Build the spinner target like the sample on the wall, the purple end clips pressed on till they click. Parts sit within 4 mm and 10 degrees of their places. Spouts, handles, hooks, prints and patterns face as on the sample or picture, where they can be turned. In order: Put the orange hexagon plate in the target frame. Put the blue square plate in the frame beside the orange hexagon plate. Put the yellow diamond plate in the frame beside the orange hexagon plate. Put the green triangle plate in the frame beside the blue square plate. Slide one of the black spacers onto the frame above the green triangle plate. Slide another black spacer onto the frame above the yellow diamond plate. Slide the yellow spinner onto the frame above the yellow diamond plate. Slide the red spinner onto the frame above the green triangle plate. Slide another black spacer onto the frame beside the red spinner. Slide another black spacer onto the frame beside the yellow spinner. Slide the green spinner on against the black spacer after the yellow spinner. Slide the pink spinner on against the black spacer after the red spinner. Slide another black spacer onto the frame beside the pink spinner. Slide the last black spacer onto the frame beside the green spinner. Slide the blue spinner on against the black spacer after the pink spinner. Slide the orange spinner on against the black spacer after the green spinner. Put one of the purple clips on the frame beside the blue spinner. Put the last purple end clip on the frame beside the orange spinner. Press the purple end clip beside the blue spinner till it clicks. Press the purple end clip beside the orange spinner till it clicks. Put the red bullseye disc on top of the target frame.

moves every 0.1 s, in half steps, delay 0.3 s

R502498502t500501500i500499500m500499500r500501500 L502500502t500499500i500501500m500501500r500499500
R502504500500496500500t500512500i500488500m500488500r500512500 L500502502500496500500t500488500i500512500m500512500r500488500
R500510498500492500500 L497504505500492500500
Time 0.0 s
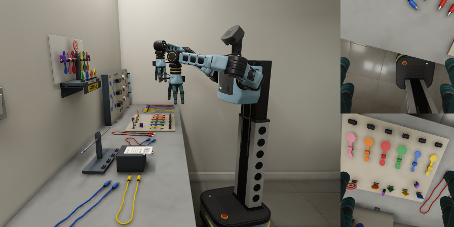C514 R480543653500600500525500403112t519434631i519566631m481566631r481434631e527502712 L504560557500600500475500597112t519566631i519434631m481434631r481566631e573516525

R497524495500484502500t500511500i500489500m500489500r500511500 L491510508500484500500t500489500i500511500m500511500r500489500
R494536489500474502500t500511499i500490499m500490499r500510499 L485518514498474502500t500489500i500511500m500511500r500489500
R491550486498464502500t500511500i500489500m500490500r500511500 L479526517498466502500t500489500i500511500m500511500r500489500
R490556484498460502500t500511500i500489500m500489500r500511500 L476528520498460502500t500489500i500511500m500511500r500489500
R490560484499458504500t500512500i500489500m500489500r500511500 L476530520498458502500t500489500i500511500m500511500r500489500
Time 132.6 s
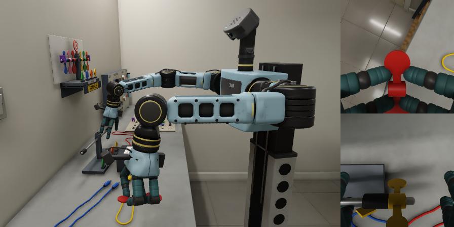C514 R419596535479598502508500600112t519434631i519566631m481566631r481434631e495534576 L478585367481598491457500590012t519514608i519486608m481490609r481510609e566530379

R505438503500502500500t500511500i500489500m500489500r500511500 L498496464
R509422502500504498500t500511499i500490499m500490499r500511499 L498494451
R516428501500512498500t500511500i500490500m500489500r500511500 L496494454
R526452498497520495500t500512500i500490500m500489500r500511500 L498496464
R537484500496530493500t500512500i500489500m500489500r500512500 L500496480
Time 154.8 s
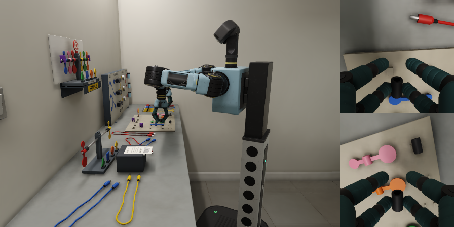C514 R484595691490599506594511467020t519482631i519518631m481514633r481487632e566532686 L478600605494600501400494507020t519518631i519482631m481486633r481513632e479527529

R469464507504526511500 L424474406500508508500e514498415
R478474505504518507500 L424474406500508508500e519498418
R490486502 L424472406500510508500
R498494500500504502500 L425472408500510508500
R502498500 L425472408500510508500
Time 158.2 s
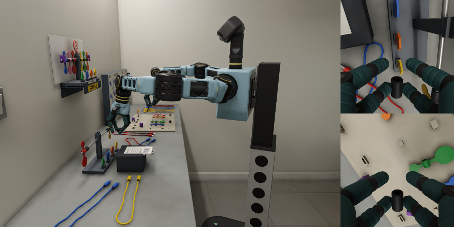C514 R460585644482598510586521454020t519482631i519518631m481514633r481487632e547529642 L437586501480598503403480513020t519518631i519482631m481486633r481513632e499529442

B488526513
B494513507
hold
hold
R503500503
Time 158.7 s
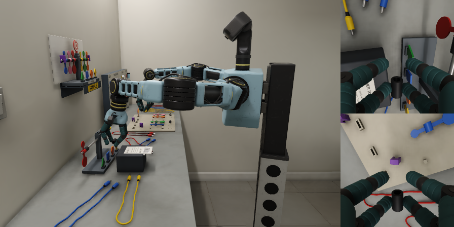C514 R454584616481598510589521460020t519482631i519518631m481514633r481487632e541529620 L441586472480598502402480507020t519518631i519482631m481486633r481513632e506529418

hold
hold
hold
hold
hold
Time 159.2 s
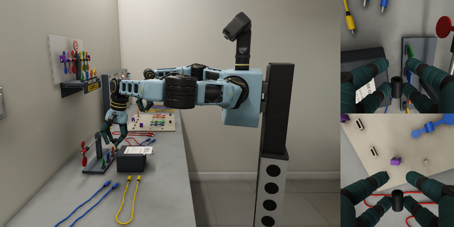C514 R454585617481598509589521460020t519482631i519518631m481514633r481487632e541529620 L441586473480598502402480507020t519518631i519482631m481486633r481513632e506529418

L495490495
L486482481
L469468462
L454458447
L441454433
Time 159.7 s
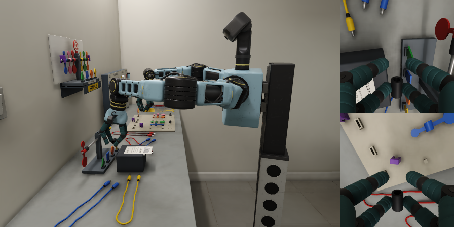C514 R454585617481598509589521460020t519482631i519518631m481514633r481487632e541529620 L439585472480598502402480507020t519518631i519482631m481486633r481513632e506529418

L433458426500500502500
L427470419500500502500
L425484416
L429504419500500502500
L438522430500500502500
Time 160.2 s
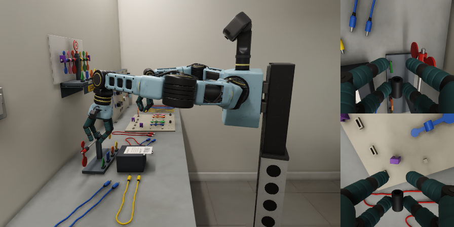C514 R454585617481598509589521460020t519482631i519518631m481514633r481487632e541529620 L426576457480598503402480507020t519518631i519482631m481486633r481513632e505528419

L457548452
L474566475
L490568500
L500556518e492514510
L506534527e492502510
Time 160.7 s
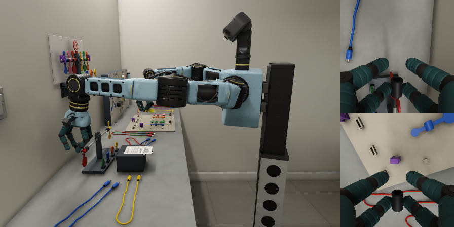C514 R454585617481598509589521460020t519482631i519518631m481514633r481487632e541529620 L413583444480598504402480507020t519518631i519482631m481486633r481513632e500530425

L506516527
hold
L504498509
hold
hold
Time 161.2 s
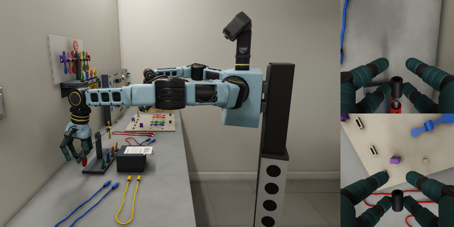C514 R454585617481598509589521460020t519482631i519518631m481514633r481487632e541528620 L413591448480598503402479507020t519518631i519482631m481486633r481513632e499531426

hold
L503498503
L504498507
L504498511
L505498515
L507496521
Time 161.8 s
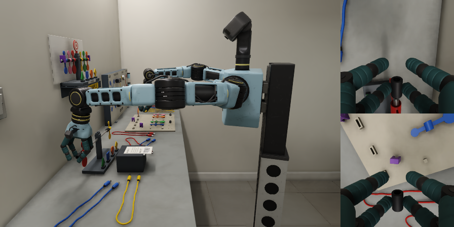C514 R454585617481598509589521460020t519482631i519518631m481514633r481487632e541528620 L413591448479598503402479507020t519518631i519482631m481486633r481513632e499531426

L505496525
L507498533
L506498536
L505498532
L505498523
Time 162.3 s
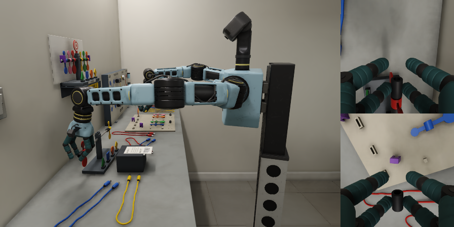C514 R454585617481598509589521460020t519482631i519518631m481514633r481487632e541528620 L414591453479598503402479507020t519518631i519482631m481486633r481513632e498531427

L505500513
L504500507
hold
hold
hold
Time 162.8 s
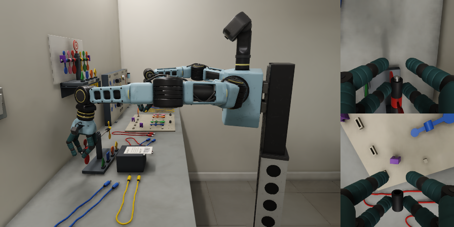C514 R454585617481598509589521460020t519482631i519518631m481514633r481487632e541528620 L414591457479598503402479507020t519518631i519482631m481486633r481513632e497531428

Lm500514495
Lt500507502i500493502m500505499r500495499
Lt500522504i500480504m500485503r500515504
Lt500535503i500464503m500469503r500540503
Lt500536498i500462499m500458500r500542501
Lt500525496m500461496r500537496
Lt500516496i500482496m500473494r500524494
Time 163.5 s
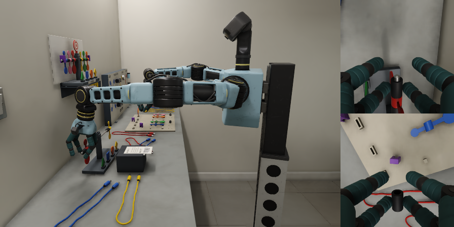C514 R454585617481598509589521460020t519482631i519518631m481514633r481487632e541529620 L414591458480598503402479507057t519538635i519465635m481475636r481525636e497531428

Lt500508498m500485496
hold
L502494500t500495500i500505499m500504499r500496499
L502482502t500488500i500511500m500511500r500489500
L505468503500502500500t500488500i500511500r500488500
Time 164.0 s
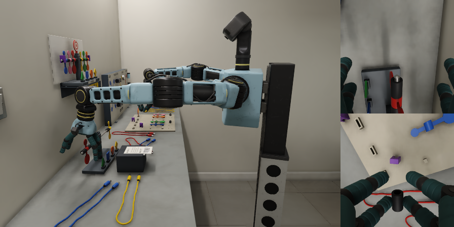C514 R454585617481598509589521460020t519482631i519518631m481514633r481487632e541528620 L414591458479598503402479507112t519566631i519435631m481435632r481564631e497531428

L513454514500508500500t500489500i500511500m500510500r500489500
L522446526500514498500t500489500i500511500m500510500r500489500
L536456545497524497500t500489495i500511497m500510499r500489495
L548474561495534497500t500489490i500511491m500510494r500489490
L557488574495540495500t500483482i500514485m500511488r500485484
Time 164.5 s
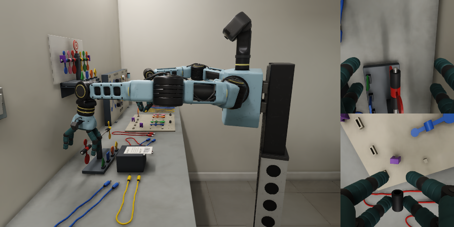C514 R454585617481598509589521460020t519482631i519518631m481514633r481487632e541528620 L415584459480598504403479511084t519549631i519450631m481449632r481550631e498528428

L560494577495544495500t500486484i500515483m500516482r500485484
L560496579495544495500t500489488i500512486m500514484r500488487
L560498579495544495500t500492494i500509490m500511488r500491491
L560500579494544493500i500509495m500509493r500492495e489488523
L560500581494544493500i500503498m500508497r500498498
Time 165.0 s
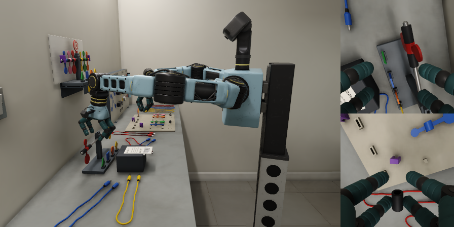C514 R454585617481598509589521460020t519482631i519518631m481514633r481487632e541528620 L426581475484599505410483540041t519528612i519470614m481469616r481529614e498527428

L560498581494544493500t500497499i500503499m500503498r500497499
L562500581495544495500t500498500i500503499m500503499r500497500
L562504579495544495500t500498499i500505498m500503498r500496498
L560512577495544495500t500499500i500501500m500501500r500499500
L560518579496544493500i500501500m500501500
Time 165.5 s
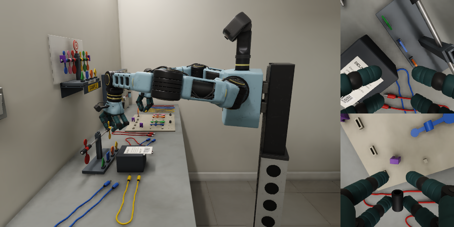C514 R454585617481598509589521460020t519482631i519518631m481514633r481487632e541529620 L439581493490599505428489568028t519521609i519477609m481478609r481522609e496525432

L560524579496544493500
L560526579495544495500
L560528579495544495500e481500555
L560526577495544495500
L554524570497540495500
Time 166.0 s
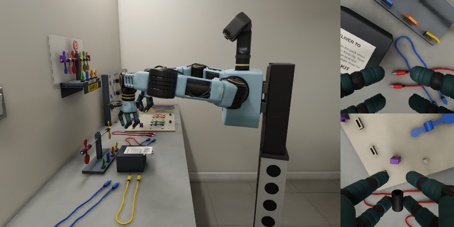C514 R454585617481598509589521460020t519482631i519518631m481514633r481487632e541529620 L452585511496600503455496589024t519520609i519480609m481479609r481521609e491525442

L543518556497530497500
L531512538500522498500
L516506519
L510502506
hold
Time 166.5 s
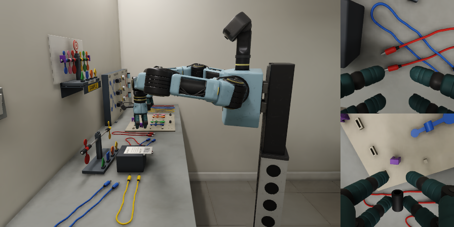C514 R454585617481598509589521460020t519482631i519518631m481514633r481487632e541529620 L463590525499600500481500598024t519520609i519480609m481480609r481521609e488525453

hold
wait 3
L500500498
L499500496
hold
hold
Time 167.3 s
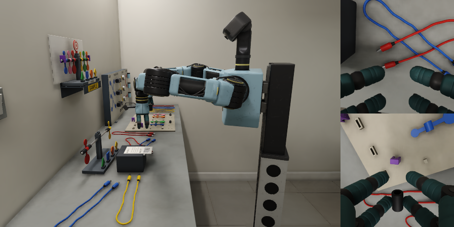C514 R454585617481598509589521460020t519482631i519518631m481514633r481487632e541529620 L464590526500600501483499599024t519520609i519480609m481480609r481521609e488526453

hold
B500500501
B501502509
B502506525
R501498496 B502510542
B503512555
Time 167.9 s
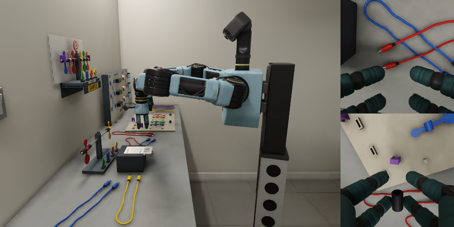C514 R454585617481598509589521460020t519482631i519518631m481514633r481487632e540529620 L463591525500600501483499598024t519520609i519480609m481480609r481521609e488526452

B503514564
B504515567
B504515564
B503513556
B502510544
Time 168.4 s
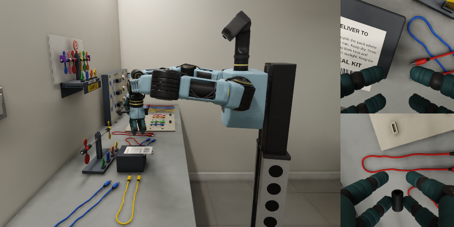C514 R434585584480598505595521477020t519482631i519518631m481514633r481487632e517528601 L460591496500600500464499593024t519520609i519480609m481480609r481521609e500526427

B501506528
hold
hold
hold
hold
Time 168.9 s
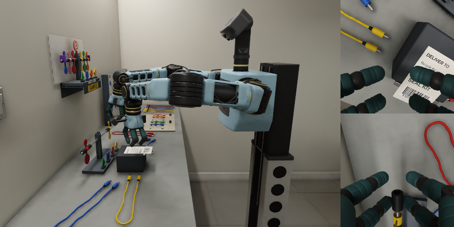C514 R422585552479598502598521493020t519482631i519518631m481514633r481487632e503528586 L462591469499600501450499586024t519520609i519480609m481480609r481521609e511526411

hold
hold
hold
hold
R502500502
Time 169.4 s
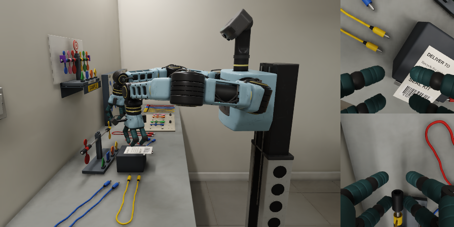C514 R423585553479598502598521493020t519482631i519518631m481514633r481487632e503529586 L462591471499600500450499586024t519520609i519480609m481480609r481521609e511526411

R502510500
R500520498498500500500
R497528488496502501500
R496530480
R496522474
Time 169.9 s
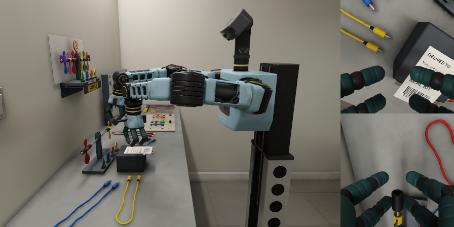C514 R422586553479598502598521493020t519482631i519518631m481514633r481487632e503529586 L462591471499600500450499586024t519520609i519480609m481480609r481521609e511526411

R499512476
R501502484
hold
hold
hold
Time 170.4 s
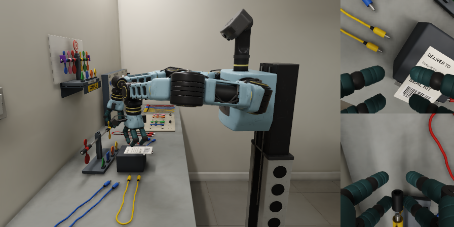C514 R421591549479598501597521492020t519482631i519518631m481514633r481487632e502532583 L462591470499600500450499587024t519520609i519480609m481480609r481521609e511526411

R504498499
R503498495
R502498491
R501498485498500500500
R502500481
R501500475
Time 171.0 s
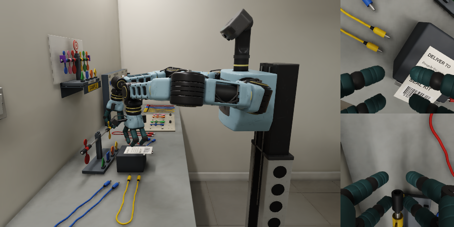C514 R421591548479598500597521492020t519482631i519518631m481514633r481487632e501532582 L462591471499600500450499586024t519520609i519480609m481480609r481521609e511526411

R502498471
R502498469
R500500471
R502500479
R501500487
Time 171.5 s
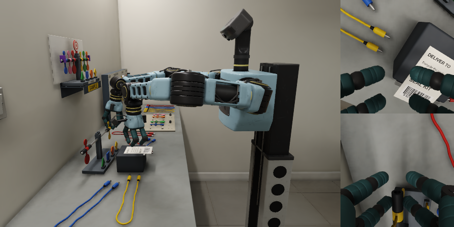C514 R421591543479598500597521492020t519482631i519518631m481514633r481487632e500532578 L462591471499600500450499587024t519520609i519480609m481480609r481521609e511526411

R503500495
hold
hold
Rt500498501i500502501m500495499r500505499
Rt500486504i500514504m500509503r500491503
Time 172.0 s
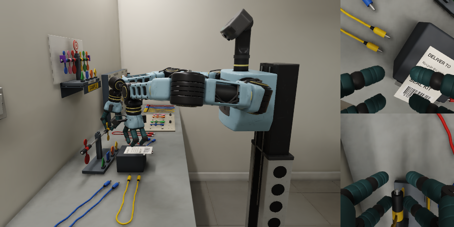C514 R420591540479598500597521492020t519482631i519518631m481514633r481487632e500532576 L462591471499600500450499587024t519520609i519480609m481480609r481521609e511526411

Rt500469503i500526503m500524503r500473504
Rt500460500i500540500m500540501r500457501
Rm500536499r500457497
Rt500482497i500522497m500529496r500469495
Rt500491497i500513496m500520495
hold
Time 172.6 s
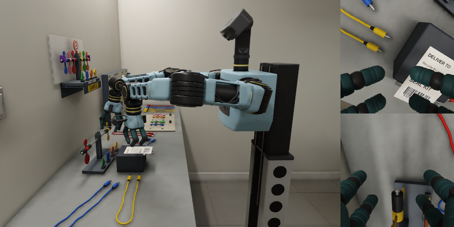C514 R420591539479598500597521492094t519443634i519553634m481546636r481451636e500532576 L462591470499600500450499586024t519520609i519480609m481480609r481521609e511526411

Ri500505499
R502490502t500511500i500489500m500490499r500511499 L501502506
R504476501t500512500i500488500 L499506516
R508462510500498500500t500512500m500489500 L496512529
R516452525502494500500t500511499i500490499m500489499r500510499 L492520547
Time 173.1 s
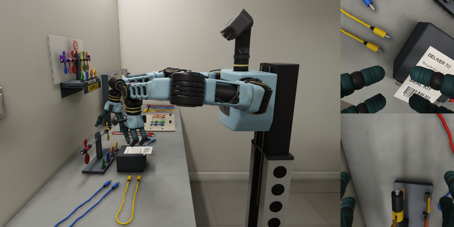C514 R420591540479598500597521492111t519437631i519564632m481564631r481437632e500532576 L462591471499600500450499586024t519520609i519480609m481480609r481521609e511526411

R525458552502488500500t500511496i500489499m500489498r500511499 L491522551
R540476579502482498500t500512491i500489495m500488494r500512495 L492518547
R551496602502476498500t500518483i500488488m500486486r500513488 L497512531500500500500
R557508613503474497500t500515484i500483482m500484483r500517482
R557512614503472497500t500511488i500486485m500487486r500514485 L501502506
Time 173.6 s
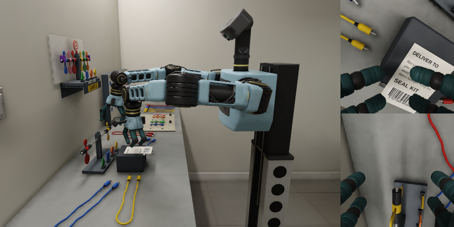C514 R424583547479598499598521498071t519458627i519545630m481545629r481455630e503528585 L460595479500600500450500587024t519520609i519480609m481480609r481521609e506528419

R557514614503472495500t500508493i500489488m500490489r500510488
R557516614503472495500t500507497i500491493m500491494r500508493
R558516616503472495500t500503498i500492496m500493496r500508496
R558516616503472495500t500503499i500498498m500497498r500503498
R559514614503472495500i500497499m500497499r500503499
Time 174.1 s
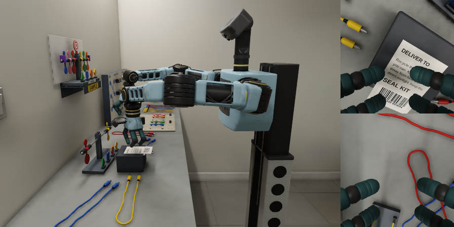C514 R436585572481598497596519519033t519477610i519526611m481526611r481474611e515529608 L460596481500600500450500586024t519520609i519480609m481480609r481521609e506528421

R559514614503472497500t500502499i500497498m500497498r500503498e562510550
R557514613503472497500t500500501i500499500m500499500r500501500e563508544
R557514614503474497500i500499500r500501500e561510538
R557514613505474497500t500500501m500500501e560510532
R557514614505472497500
